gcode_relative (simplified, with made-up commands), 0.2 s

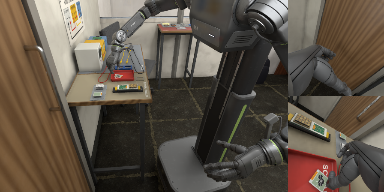R 458 -305 51, 1 0 -100, 60 80 0, 25, tips 13 13 91, 13 66 91, 5 37 62, -8 34 55, -18 34 49. L 262 373 106, 52 -71 -48, -78 -62 7, 81, tips 13 10 103, 18 -89 104, 3 -90 105, -11 -90 102, -24 -88 86. Base. Camera 531 603 517, -21 -79 -58, -97 26 1

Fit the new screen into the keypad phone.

T1 G91 G1 X29.4 Y37.5 Z1.3 A0.0 B0.0 C6.3 S25.3
T2 G91 G1 X0.7 Y0.2 Z-0.3
